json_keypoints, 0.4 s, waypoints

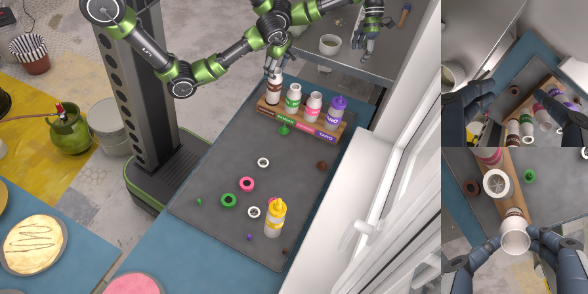R 421 207 205, -1 0 -100, -17 -98 0, 33, tips 0 -25 145, 12 25 146, -12 25 146. L 646 418 262, -4 0 -100, 64 -77 -2, 57, tips 0 37 145, 12 -37 146, -12 -37 146. Base. Camera 885 -777 1137, -36 49 -79, 81 59 -1
{"right": {"points": [421.5, 207.2, 325.3, 425.4, 233.4, 205.3, 416.2, 181.2, 205.3], "thumb": [0.0, -25.3, 145.1], "index": [11.5, 24.8, 146.4], "middle": [-11.5, 24.7, 146.4]}, "left": {"points": [650.0, 418.5, 382.1, 670.4, 388.7, 261.3, 621.0, 448.0, 263.0], "thumb": [0.0, 37.5, 145.2], "index": [11.5, -36.8, 146.2], "middle": [-11.5, -36.7, 146.4]}, "base": [0.0, 0.0, 0.000]}

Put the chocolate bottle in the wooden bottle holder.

{"right": {"points": [420.7, 206.6, 288.0, 423.3, 225.1, 168.0, 416.7, 188.2, 168.0], "thumb": [0.0, -14.2, 142.1], "index": [11.5, 14.8, 143.5], "middle": [-11.5, 15.8, 144.3]}, "left": {"points": [650.1, 418.3, 382.0, 670.6, 388.3, 261.2, 620.9, 448.1, 263.0], "thumb": [0.0, 36.9, 145.2], "index": [11.5, -37.3, 146.2], "middle": [-11.5, -36.2, 146.3]}}
